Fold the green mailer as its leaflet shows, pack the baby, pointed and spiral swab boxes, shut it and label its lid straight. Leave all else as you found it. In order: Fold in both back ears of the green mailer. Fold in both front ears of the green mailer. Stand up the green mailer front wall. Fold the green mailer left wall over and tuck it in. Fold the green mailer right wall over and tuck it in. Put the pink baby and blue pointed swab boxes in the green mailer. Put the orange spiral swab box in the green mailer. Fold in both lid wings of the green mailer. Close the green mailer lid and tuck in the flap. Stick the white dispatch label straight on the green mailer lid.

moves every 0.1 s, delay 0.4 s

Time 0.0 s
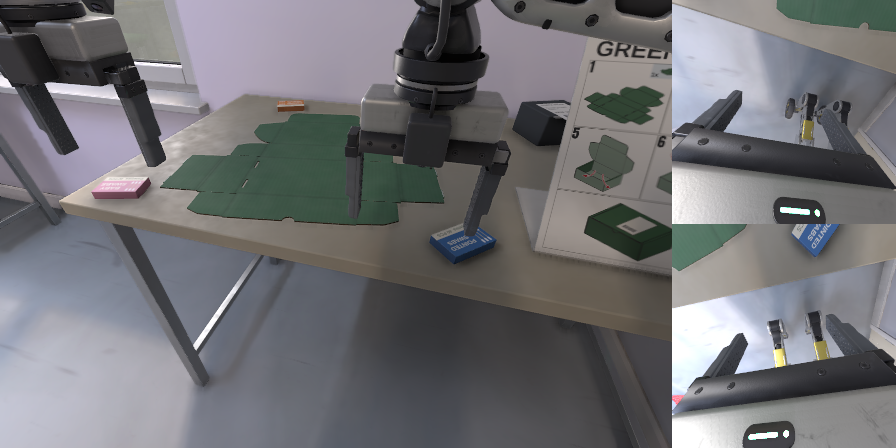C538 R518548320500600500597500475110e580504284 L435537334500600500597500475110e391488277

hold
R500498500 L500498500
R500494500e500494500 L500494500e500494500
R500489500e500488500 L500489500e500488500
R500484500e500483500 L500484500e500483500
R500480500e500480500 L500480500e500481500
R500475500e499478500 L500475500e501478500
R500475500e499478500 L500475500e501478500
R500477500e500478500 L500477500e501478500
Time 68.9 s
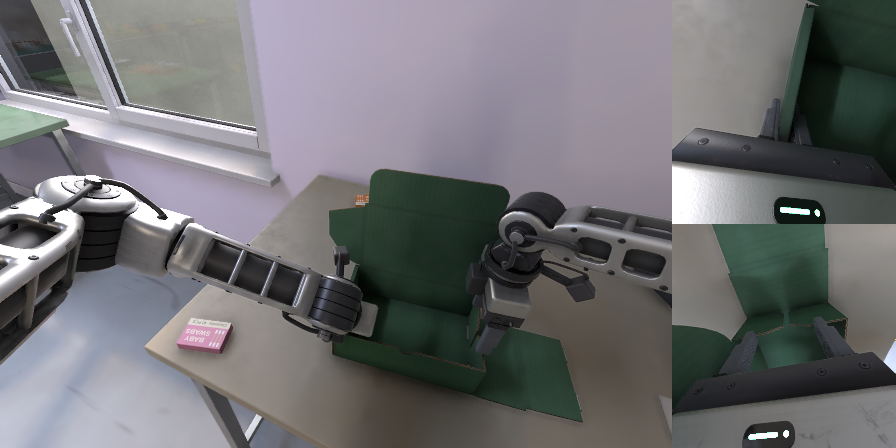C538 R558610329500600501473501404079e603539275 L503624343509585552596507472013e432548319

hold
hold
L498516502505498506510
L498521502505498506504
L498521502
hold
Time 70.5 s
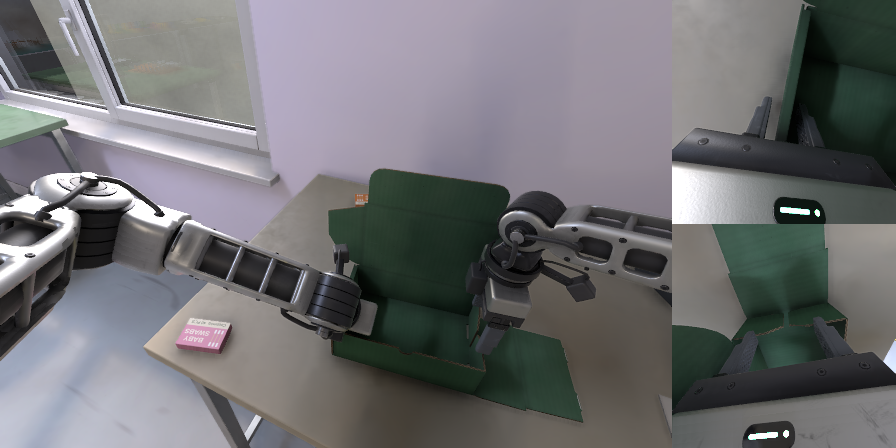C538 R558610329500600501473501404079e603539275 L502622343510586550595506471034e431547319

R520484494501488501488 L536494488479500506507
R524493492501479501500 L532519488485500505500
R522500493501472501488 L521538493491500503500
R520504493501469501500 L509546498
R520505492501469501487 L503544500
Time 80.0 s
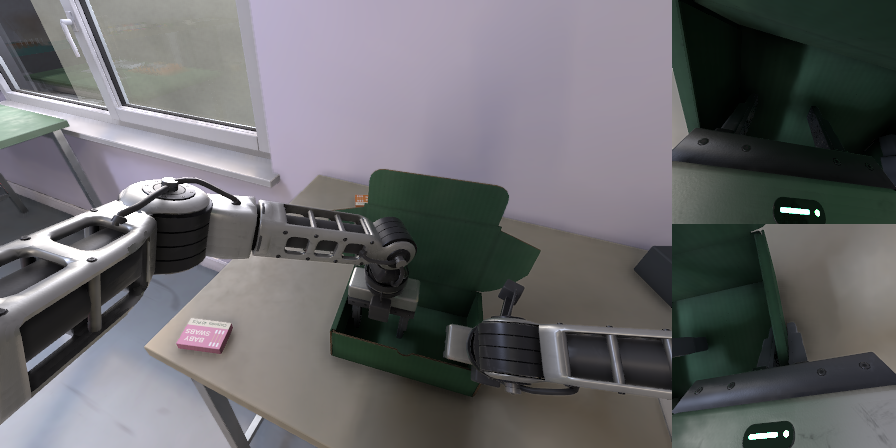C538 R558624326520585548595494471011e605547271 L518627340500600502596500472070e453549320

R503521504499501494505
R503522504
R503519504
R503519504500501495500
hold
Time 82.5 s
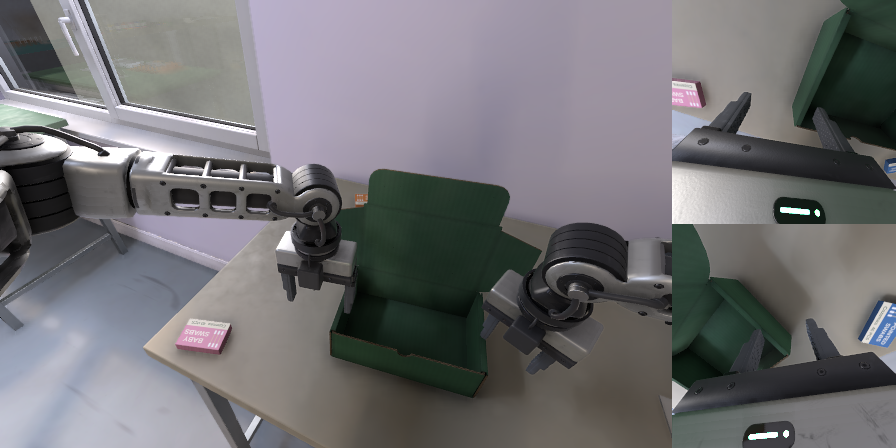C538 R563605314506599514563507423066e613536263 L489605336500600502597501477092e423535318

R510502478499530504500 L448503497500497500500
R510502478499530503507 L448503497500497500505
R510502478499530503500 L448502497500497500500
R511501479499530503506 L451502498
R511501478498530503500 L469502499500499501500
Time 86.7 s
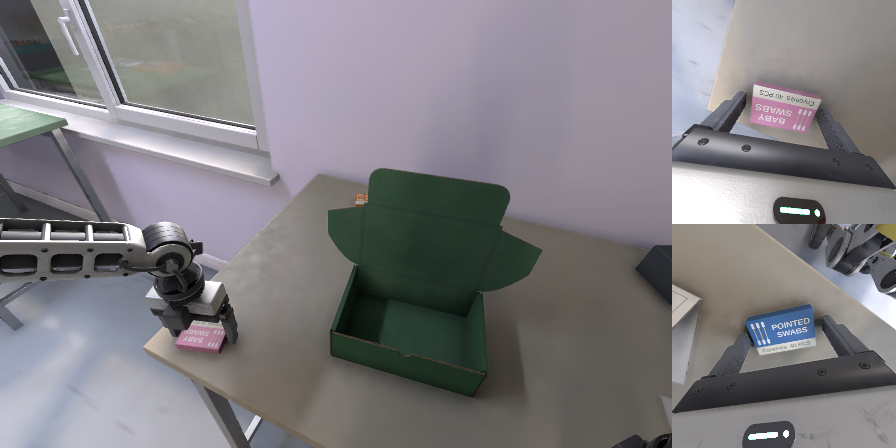C538 R581626273500600500405500467099e626540226 L438627334499600501599501487099e388538294

R500500500500500500497 L500500500500500500497
hold
R500500500500500500497 L500500500500500500497
hold
R500500500500500500497 L500500500500500500497
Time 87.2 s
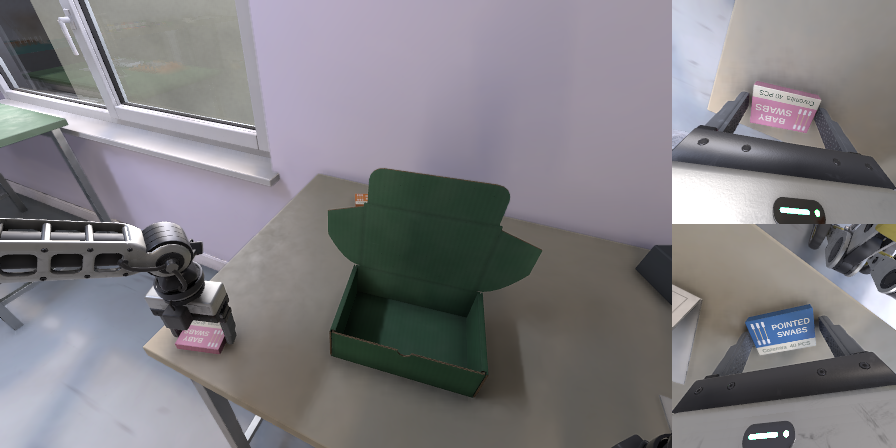C538 R581626273500600500406500467092e626540226 L438627334499600501599501487092e388538294

hold
R500500500500500500497 L500500500500500500497
hold
hold
hold
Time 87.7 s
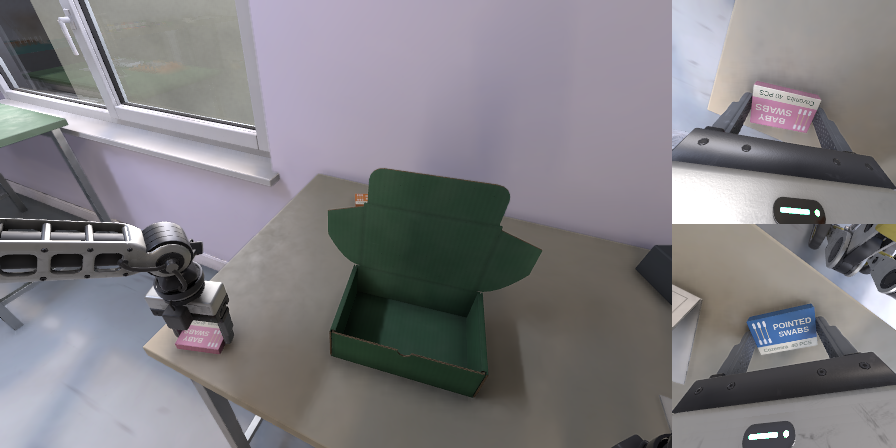C538 R581626273500600500406500467083e626540226 L438627334499600501599501487083e388538294

hold
R500488500 L500488500
R500476500 L500476500
R500471500 L500470500
R498472503500499500500 L500473500
R489474518500492500500 L500484500
R480476533499484500500 L500495500
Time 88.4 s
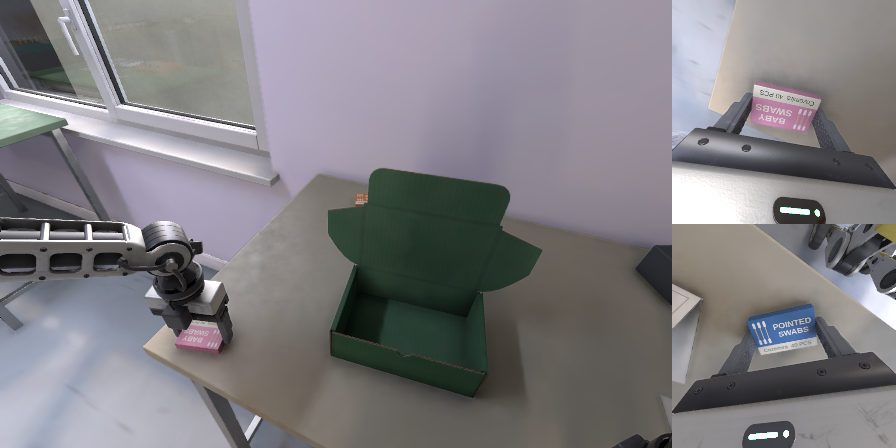C538 R581624273500600500405500467081e626540225 L438625334499600501599501487081e388537294

R475477540499480499500
R474477541500479500500e488497550
R474479542500479500500e485495549
R474483543500479500500e481496548
R472490544500479500500e478497546
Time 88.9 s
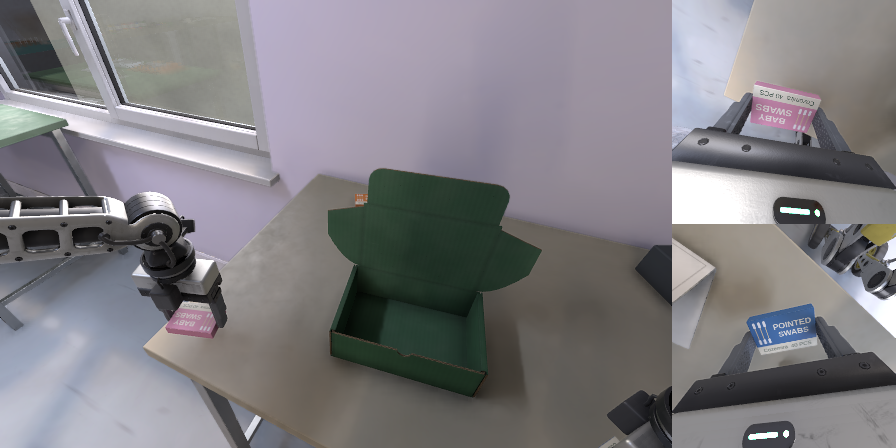C538 R577610281500600500410500456081e626537231 L438614334499600501599501487081e385534292

R472495544501479500500
R472501544501479500500
R472505545500480500500
R472507545500480500500
R474507541501481501500
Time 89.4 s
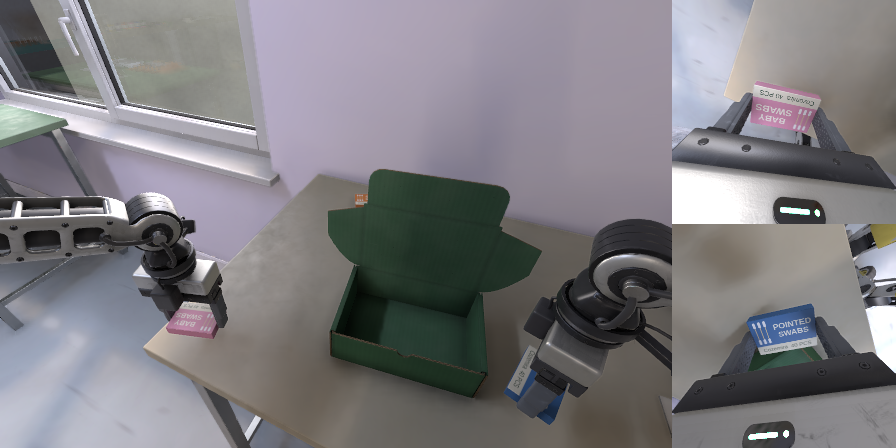C538 R562600304500600499434500425081e617536257 L438614334499600501599501487081e385534292

R484505525501488501500
R495503509
hold
hold
hold
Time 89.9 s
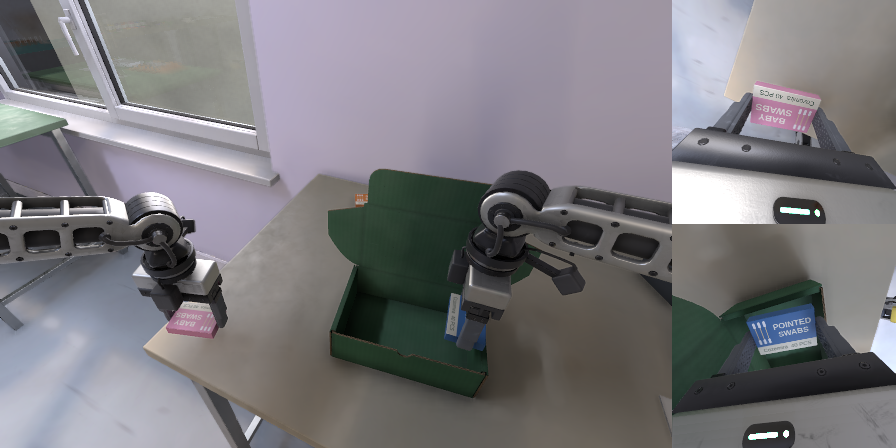C538 R547602327500600499467499406081e599538278 L438614334499600501599501487081e386534291

hold
R501514500
R501527501
R501533501
R500532500
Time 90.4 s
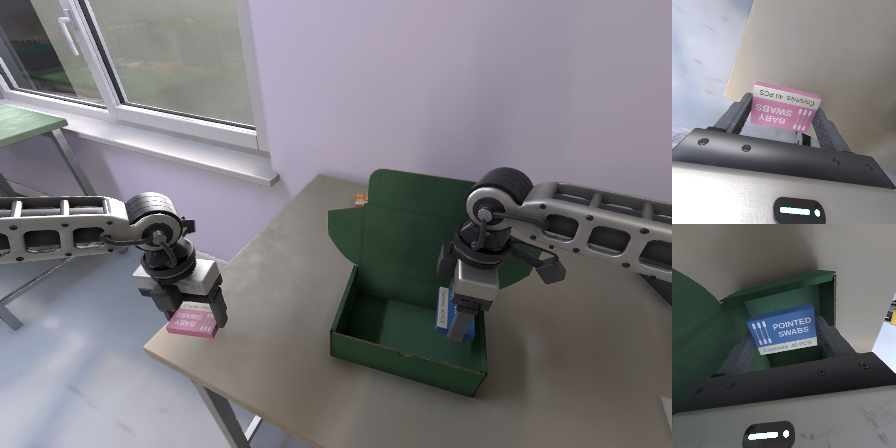C538 R546603330500600500471500404081e597538279 L438614334499600501599501487081e385534292

R500530499
R500527500
R500521501
R500515500500500499510
R500507500
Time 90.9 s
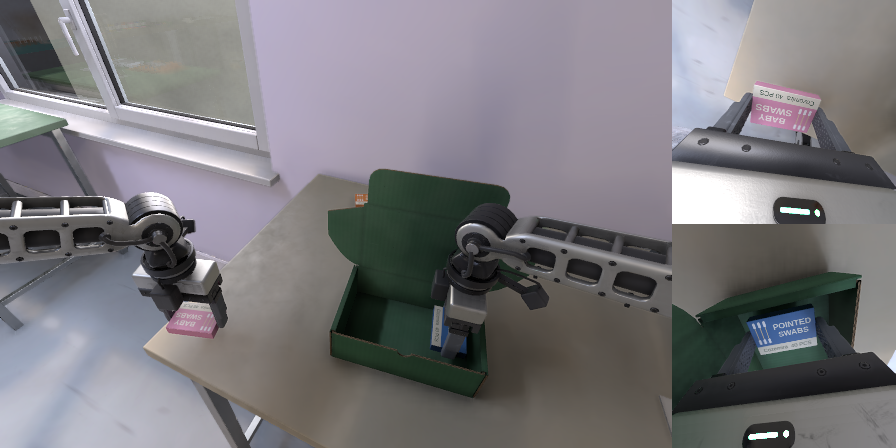C538 R546617330500600500471500404081e595544279 L438614334499600501599501487081e385534292

hold
hold
hold
hold
hold
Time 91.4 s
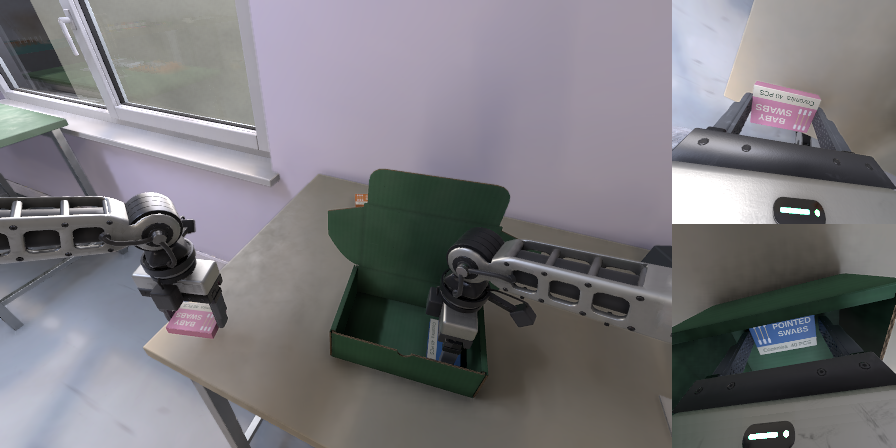C538 R546626330501600500470500404091e593549279 L438614334499600501599501487081e385534292

hold
R500489500 L522492500500490499500
R500478500 L543485500500481499500
R500469500 L553481501500477500500e528498531
R500465500 L552481501500477500500e531495531
R500461500 L551482500500477500500
R503463498500498500497 L551483500500477499500
R514474488500487500500 L552484501500476499500
R526487478500475500500 L552487500500476499500
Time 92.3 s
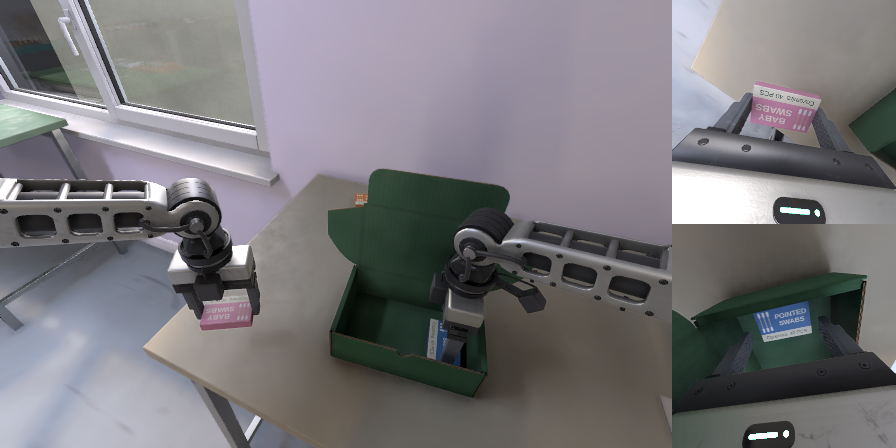C538 R546615330501600500470500404091e594545279 L456608334500600501599500514081e392534300

R533493473499469500497 L553491500500476500500
R533493473499468500500 L554496501500476500500
R533493473499469500497 L554501500500477499500
R533493473500469500500 L554504500500477499500
R533493473500469500497 L553505501500477499500e553503507
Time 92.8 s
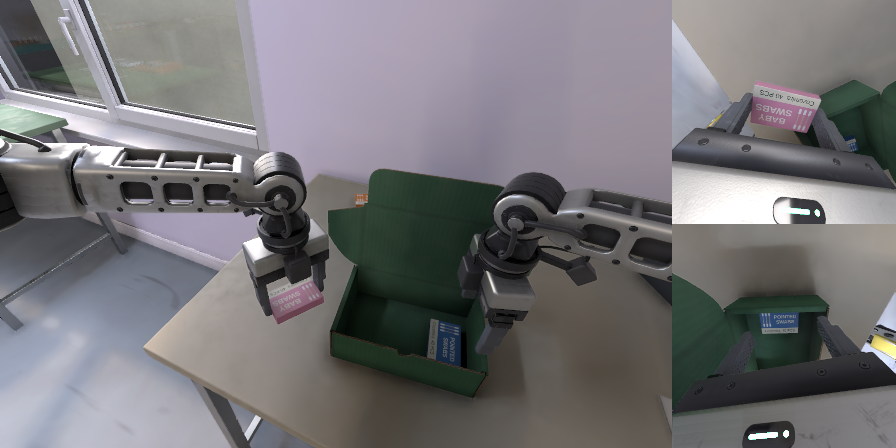C538 R554601324501600501495501400085e603537274 L484600335500600501584500555081e413533314

R533493473499469500500 L553506500500477500500
R533493473499468500497 L553506501500477500500
R530493475499470500500 L550505500500479499500
R519496485500482500497 L531503500501487499500
R506499495500494500500e502495494 L510501501
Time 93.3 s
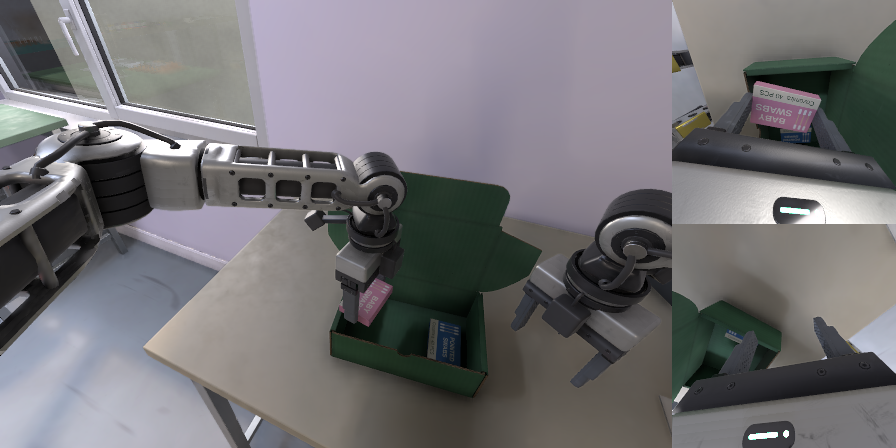C538 R572597309500600501551501414079e618534256 L513601335500600500552500585081e440535321

R499500500499499499497
hold
R501500500500500500497
L500500500
R500500500500500500497
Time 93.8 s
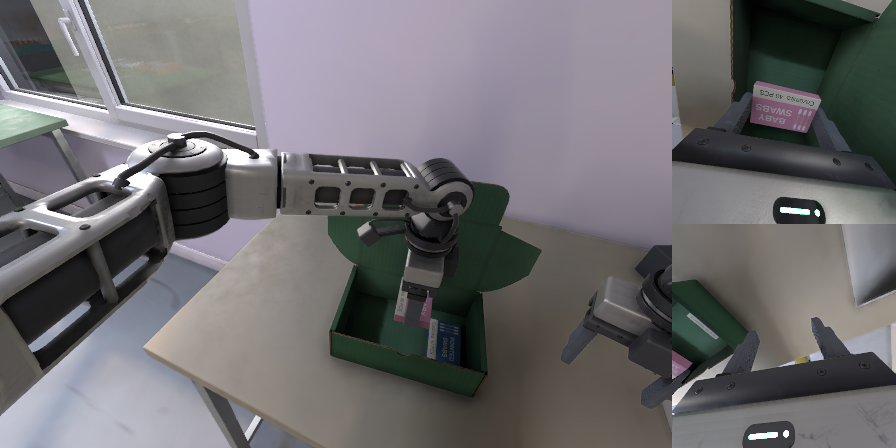C538 R582595300500600500578500437070e624531242 L530603335500600500530500596081e461537320

hold
R500500500500500500497
hold
R500500500500500500497 L500500500500499500500
L500509500
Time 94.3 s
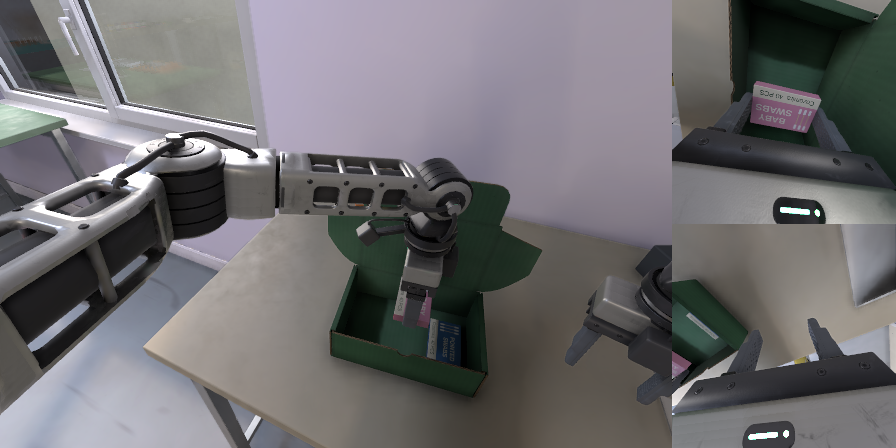C538 R582595300500600500578500437064e624531242 L530603335500600501530499595081e460537320

R500500500500500500497 L500522500
L500531500
R500500500500500500497 L500532500
L500531500
R500500500500500500497 L500529499
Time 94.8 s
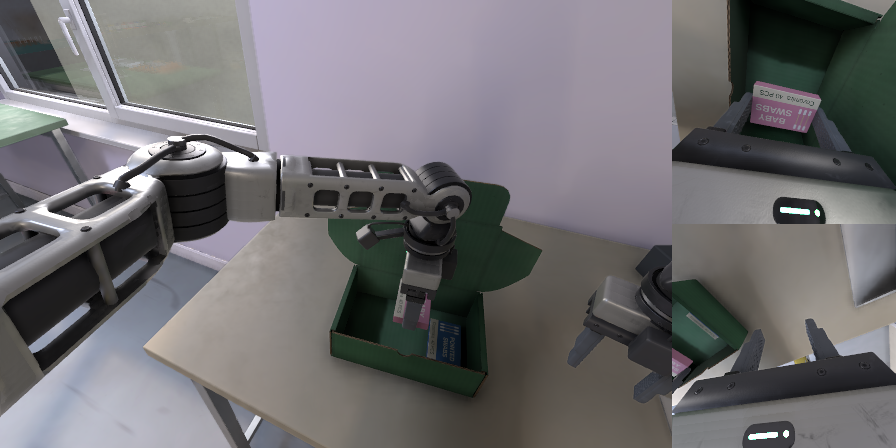C538 R582595300500600500578500437055e624531242 L530605335500600501529499596081e460538320

L500523500
R500500500500500500497 L500517500500500500510
L500510500
R500500500500500500497 L500504500
hold
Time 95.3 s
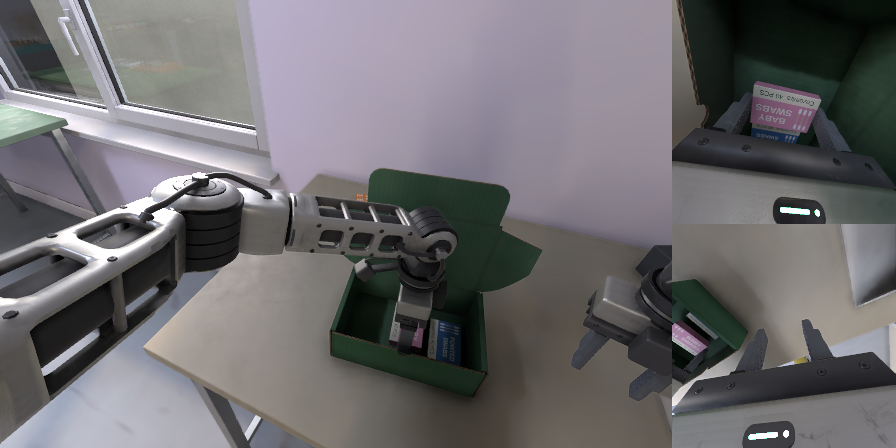C538 R582595300500600500578500437049e624531242 L530622335500600500529500596081e462547318

R500500500500500500497
hold
R500500500500500500497
hold
R500500500500500500497
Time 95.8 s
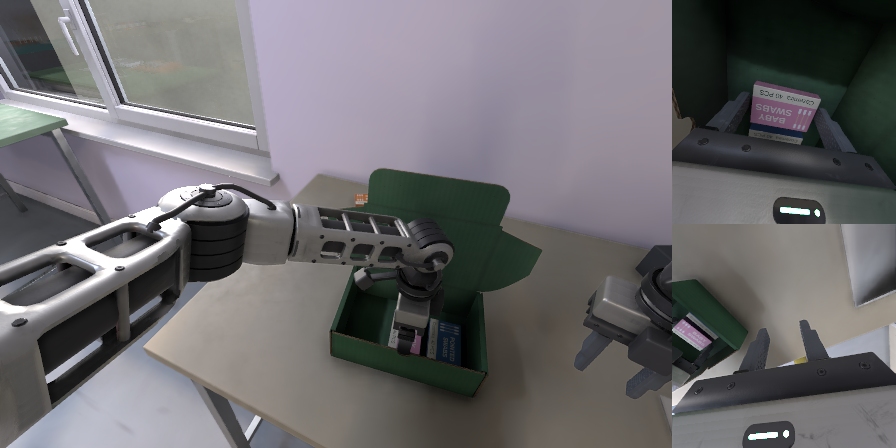C538 R582595300500600500578500437040e624531242 L530626335500600500529500596091e463549317

hold
R500500500500500500497
hold
R492500496 L500493500
R480500490 L500483500
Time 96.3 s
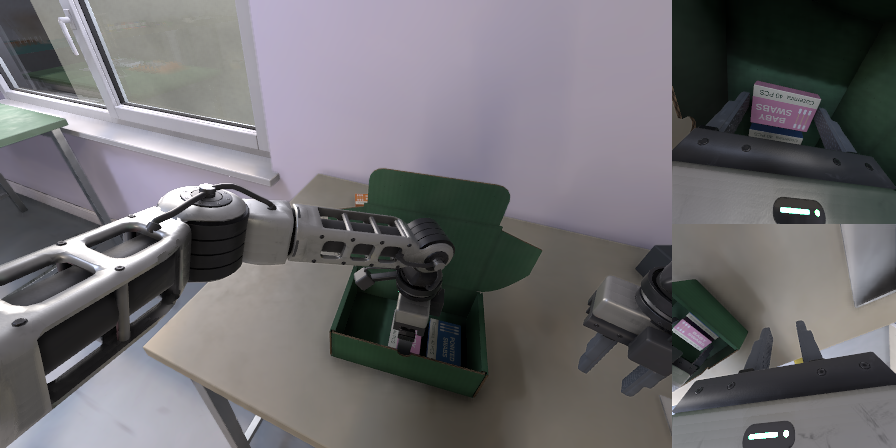C538 R582595300500600500578500437034e624531242 L530626335500600500529500596091e463549317

R473500486 L500473500
R471500485 L500467500
R471500485 L500462500
R471500485 L500460500500500500503
R471500485 L485471504501503501500
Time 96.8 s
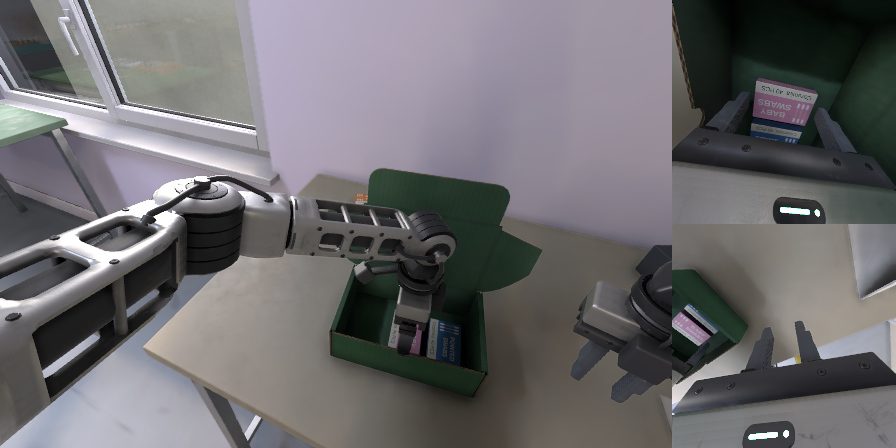C538 R577595298500600500578500437031e624531243 L530621335500600501529499596091e463548317

R472501485 L463487511504508503500
R479501489 L448498515506512504500
R490500495 L445500516507513504500
L446500515507512505500
L446499516507512505504
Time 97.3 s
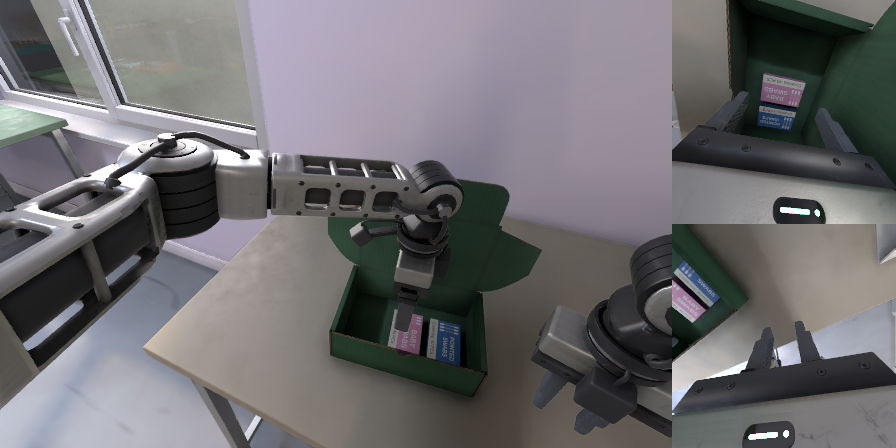C538 R561595289500600500578500437031e621532249 L525603336499600502532498595094e458538320

L446500517506512505500
L447500518506512505500
L450500524507512505500
L453501531507513506504
L458502537506512507500
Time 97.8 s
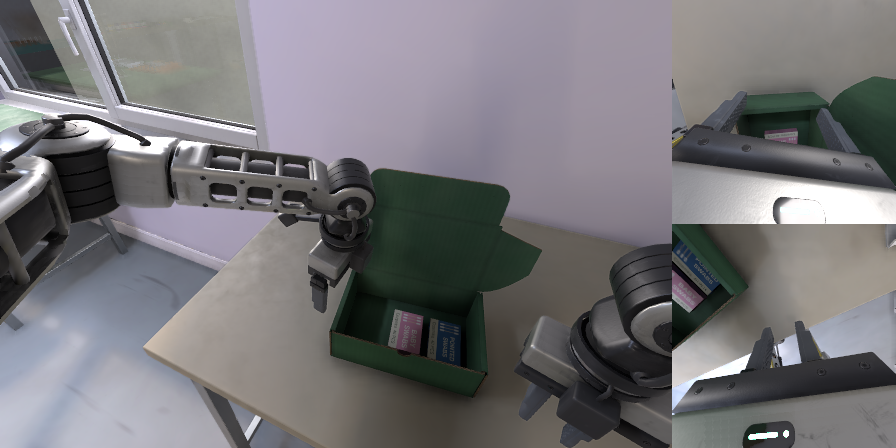C538 R557595287500600500578500437031e620533252 L496603345493598517554490583098e433533321

L464502543506511507500
L469502548506512507500e497496499
L471503549506512508504
L472502549506511508500
L472503549506511508500
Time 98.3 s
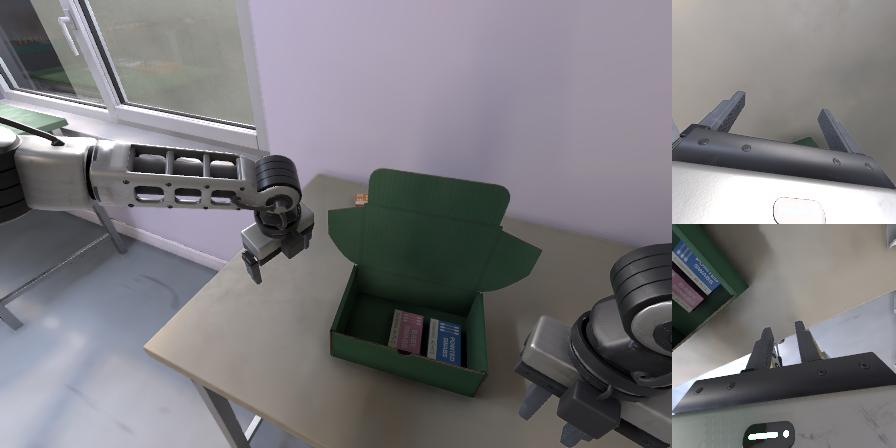C538 R557595287500600500578500437031e620533252 L470603361489595530573487567102e415531315

L472503550506511508500
L473503550506511507503
L474503550506511507500
L474503549506512507500
L481502536505509506500
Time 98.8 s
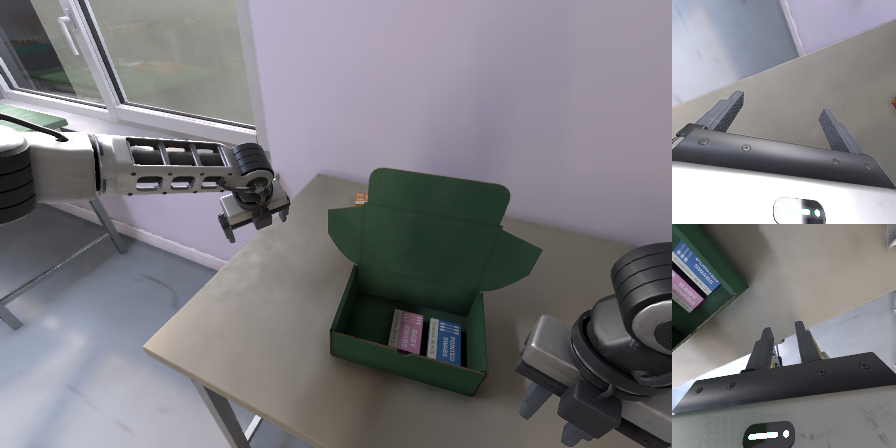C538 R557595287500600500578500437031e620533252 L454604388483589543587493549106e415531316

L492501516
L500500503
hold
hold
hold
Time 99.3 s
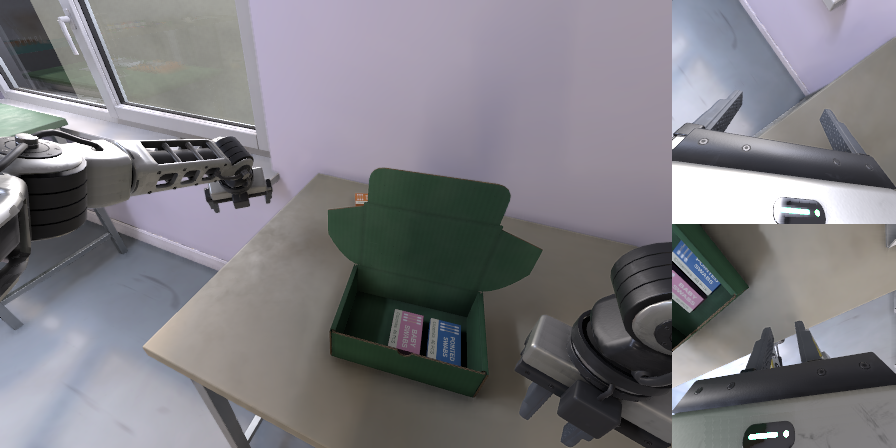C538 R557595287500600500578500437031e620533252 L441606411482582554595500532109e424537318

hold
L501500500
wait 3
B503500495
B510500482
L502500501 B520499465
R502501501500501500500 L503501502 B529499450
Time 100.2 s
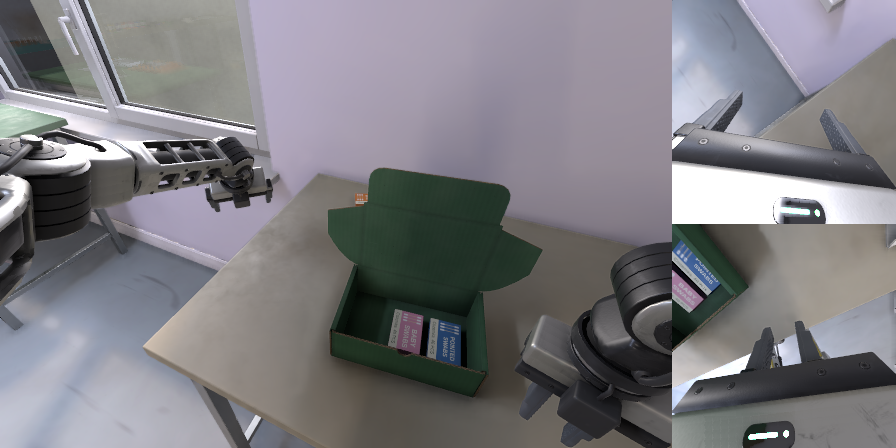C538 R557595287500600500578500437031e620533252 L442606411482582555595500532109e425537318

B535498440
L501501501 B538498435
L501500500 B537498435
B534498440
B528498451
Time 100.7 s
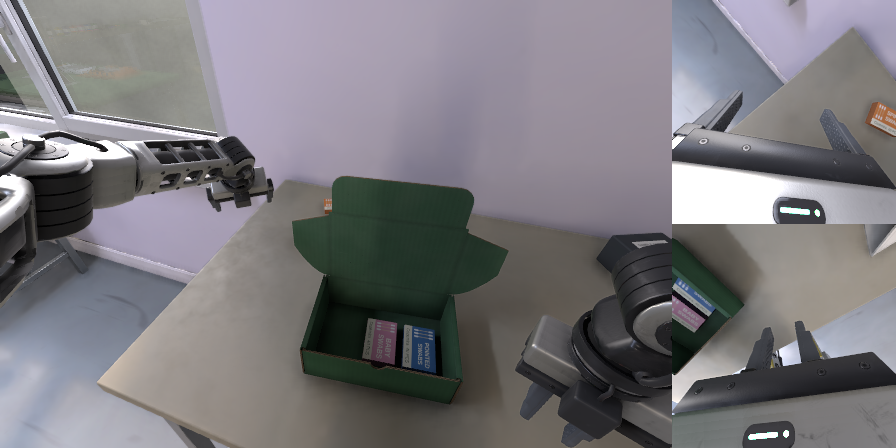C538 R557595287500600500577500436031e619533253 L442605411482582555595500532109e422537315

L499499499 B520499465
L498499499 B510500482
L497499499
R498499500 L497499499
hold
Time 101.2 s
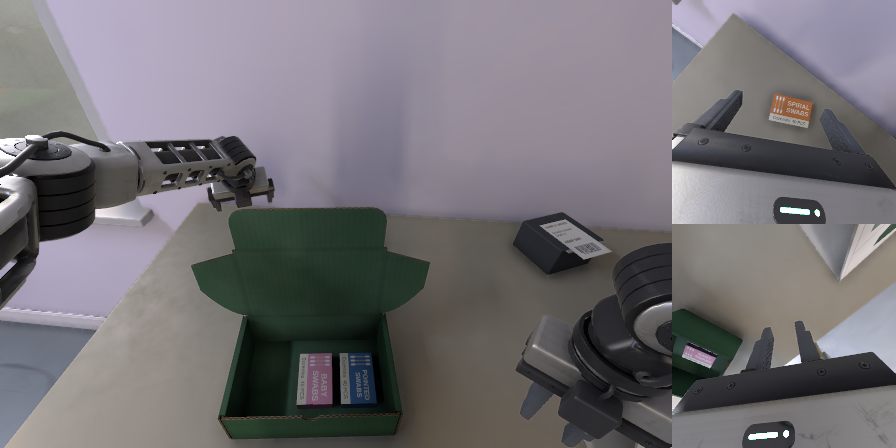C538 R557595287500600500577500436031e619533252 L442606411482582554595500532109e424537316

hold
hold
hold
L499516500
L499532500500499500497
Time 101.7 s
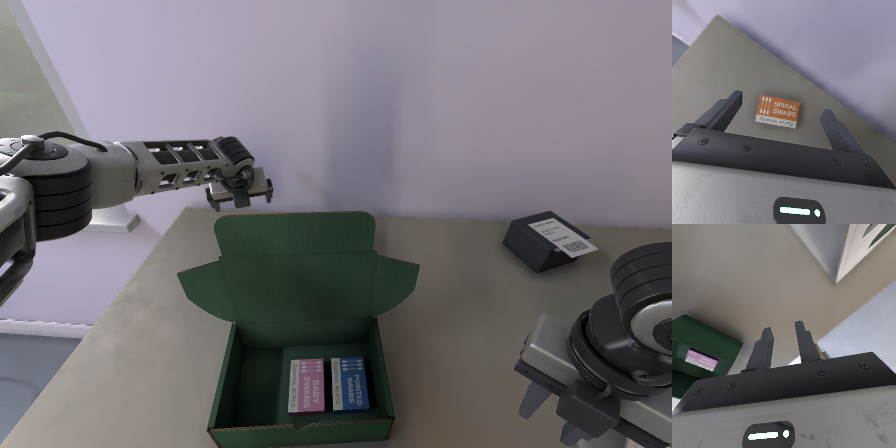C538 R557595287500600500577500436031e620533252 L442606411482582554595500532109e425537318

L499538499
L500533499
L500527499500500500497
L500521500
L500512500500500500497
hold
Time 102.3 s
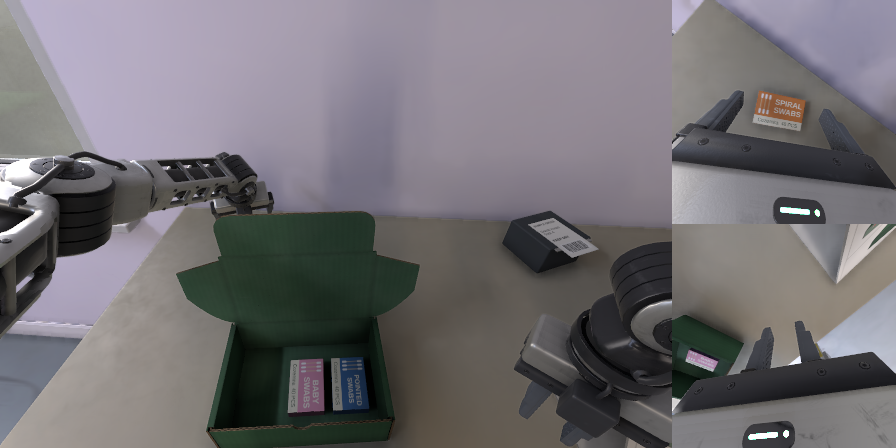C538 R557595287500600500577500436031e620533252 L441616411481582554595500533106e429544318

L499500500
hold
hold
hold
hold
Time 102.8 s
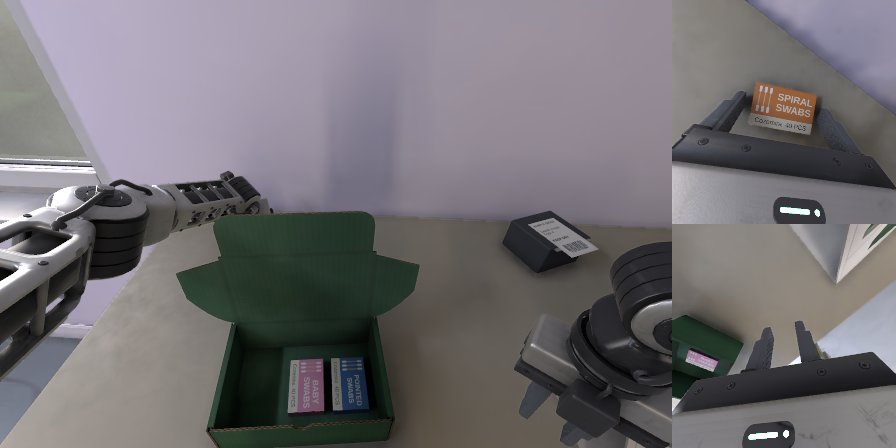C538 R557595287500600500577500436031e620533252 L441626411481582554594500533100e434550318

L499499500
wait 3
L500500500500500500497
L500500500500500500496
hold
L500500500500500500497
hold
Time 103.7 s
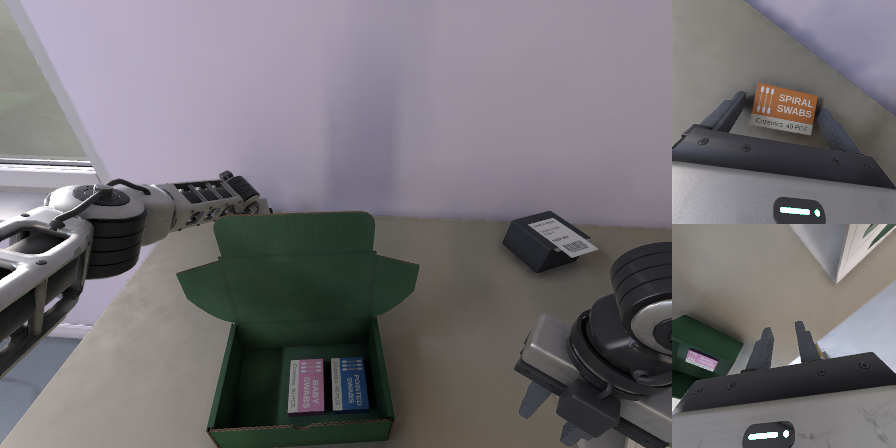C538 R557595287500600500577500436031e620533252 L441625411481582554594500533100e434550318

L500500500500500500497
hold
L500500500500500500497
hold
L500500500500500500497
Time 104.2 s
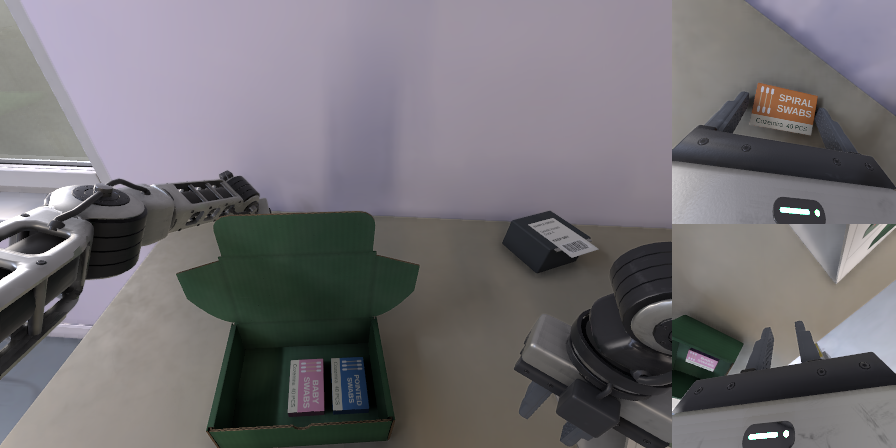C538 R557595287500600500577500436031e620533252 L441625411481582554594500533090e434550318

hold
L500500500500500500497
hold
L500500500500500500497
hold
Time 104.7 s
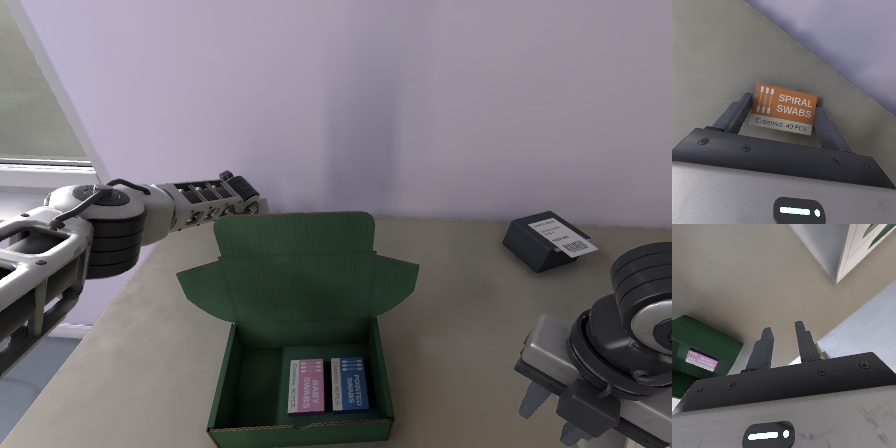C538 R557595287500600500577500436031e620533252 L441625411481582554594500533084e434550318

hold
L500500500500500500496
L500500500500500500509
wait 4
L499486497
L497471493
L496464491
L497466492
L496466493
L496468493
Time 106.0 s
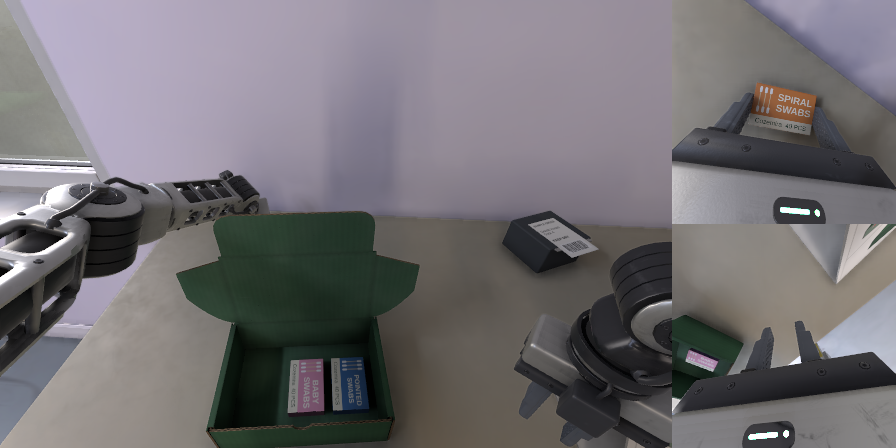C538 R557595287500600500577500436031e620533252 L441623410481582554594500533081e431548318

L498480495
hold
hold
hold
hold
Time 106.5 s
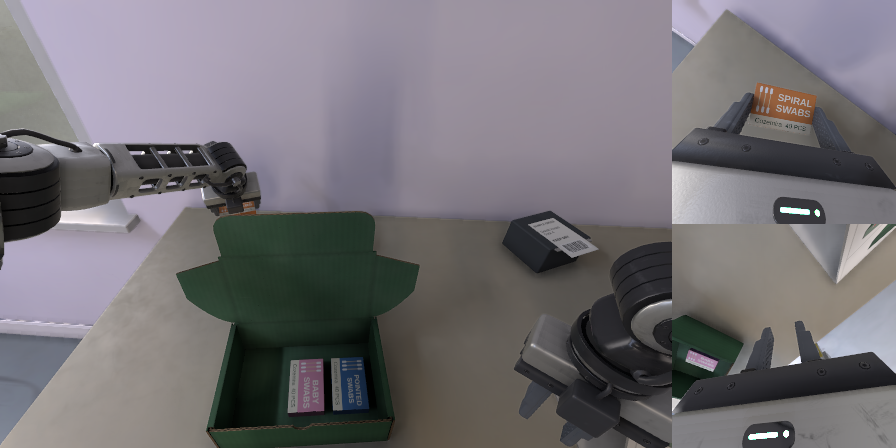C538 R557595287500600500577500436031e620533252 L439604406481582554594500533081e418535316

L500500500
B496500505
B487500518
L498499499 B474499535
R498499499 B463498550
L498499498 B456498559
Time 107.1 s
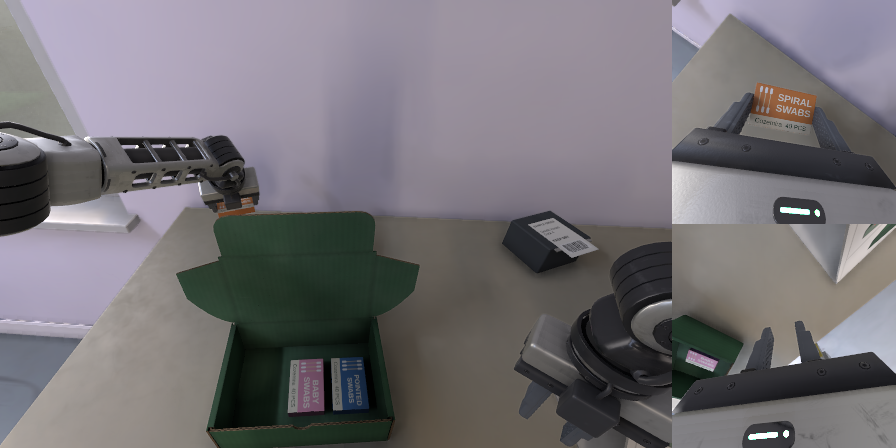C538 R557595287500600500577500436031e620533252 L439603406481582554594500533081e417534316

L499499499 B454498562
B457498558
B465498548
B477499533
L502501501 B490499515
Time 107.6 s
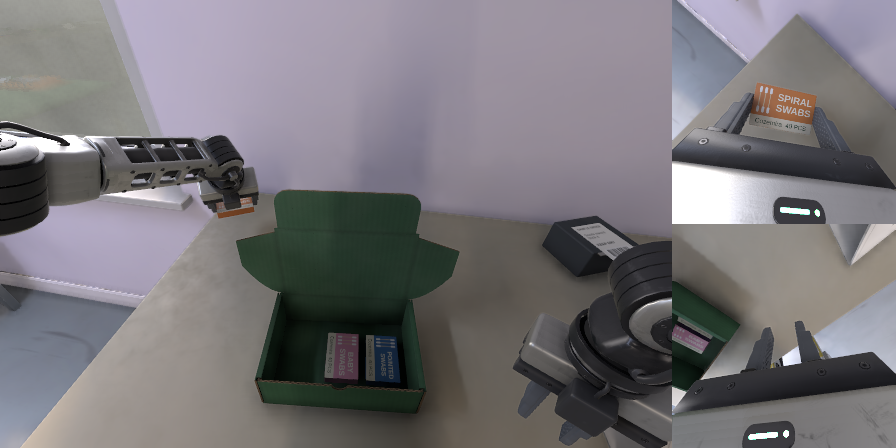C538 R557595288500600500577500436031e620533253 L438603406481582554594500533081e416534316

R502501501 L503502502
hold
hold
hold
hold
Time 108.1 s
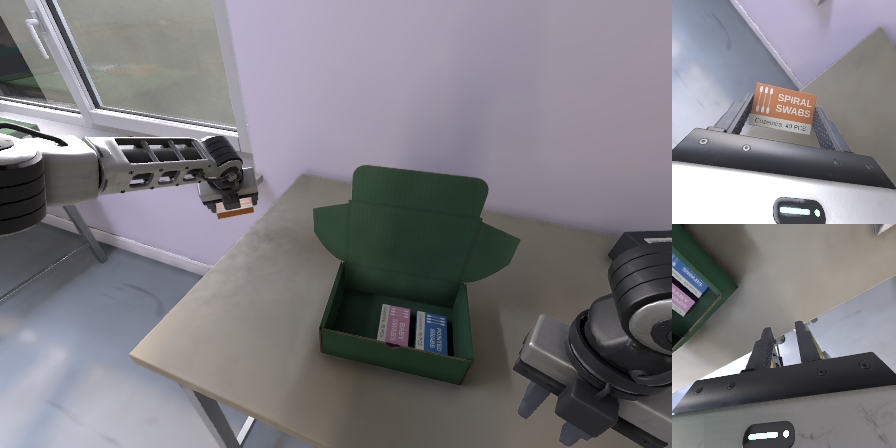C538 R557595288501600500577500436031e620533253 L438603406482582554595499533081e416534316

R500500500
hold
hold
R514500512 L519485497499495499500
R528500525 L539470493498490499500
R534500530 L549462491498488499500
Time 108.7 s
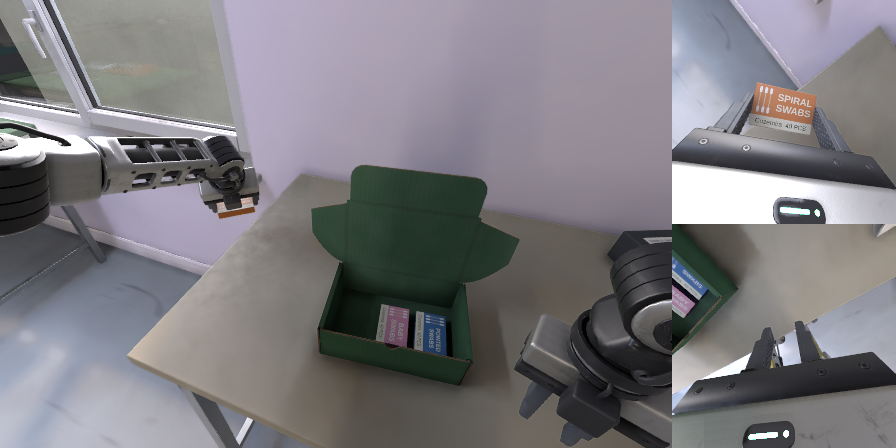C538 R557595287500600500577500436031e620533252 L439603406481582554594500533081e417534316

R534500530 L545464488498487499500
R533499530 L536468477498486499500
R530499527500500500500 L527473463498485499500
R519499516 L511483451498485499500
R506500506 L495493444498486499500
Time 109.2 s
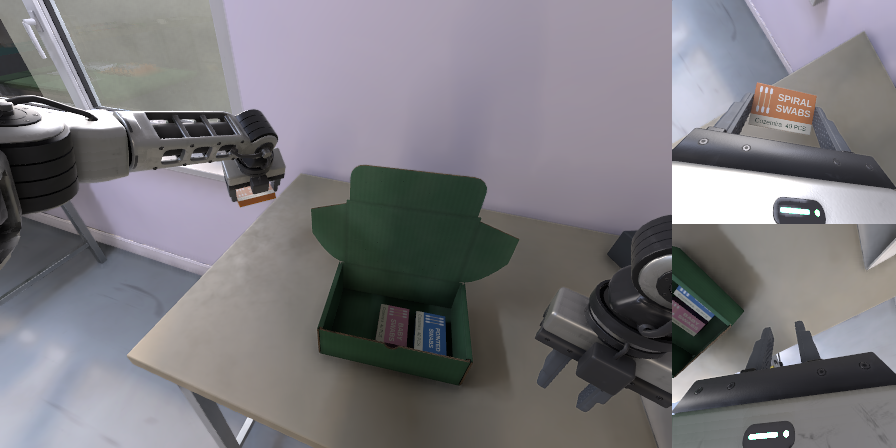C538 R568595298500600500577500436031e621532249 L454591403475584549589499546081e424529319

L486499441499487499500
L486502440499487500500
R500500499 L495505441499485501500
L508510445499484501500e502501501
L527516458499485501500e526505510
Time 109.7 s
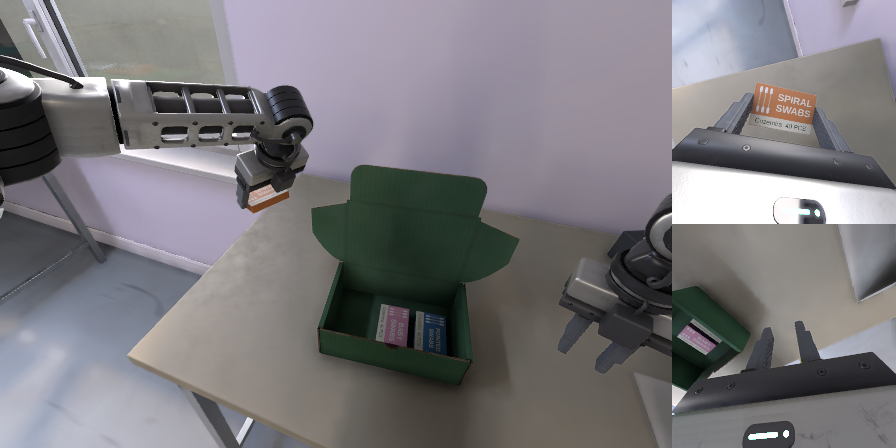C538 R579595307500600500577500436031e621532249 L462581379465585539574499568081e424521318

L542520472499486501500e545512515
L551522481500487502500e557511514
L554522485501488502500e563507509
L554522487501488501500e563510503
Re500498500 L554522488501488501500
